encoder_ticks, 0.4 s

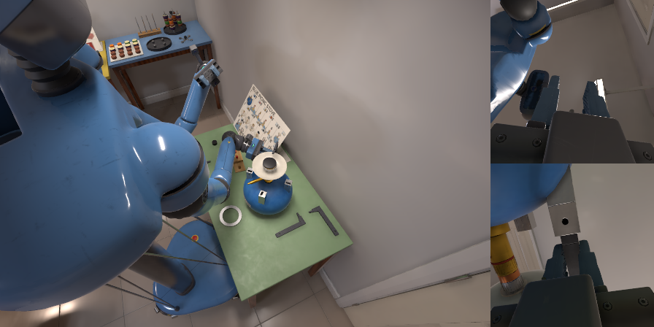R joints -41 23 62 -77 -106 -82, 541 -94 226, 40 -90 -19, 91 41 0, 20. L joints 4 22 118 131 -89 117, 385 70 639, -43 -79 44, 86 -22 45, 33. Torso joints 705. Base. Camera 32 -486 1046, 39 45 -80, 72 -69 -4
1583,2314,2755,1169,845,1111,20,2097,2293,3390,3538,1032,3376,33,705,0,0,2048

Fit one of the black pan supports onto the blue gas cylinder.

1585,2318,2733,1174,851,1128,35,2097,2294,3387,3538,1032,3375,33,705,0,0,2048
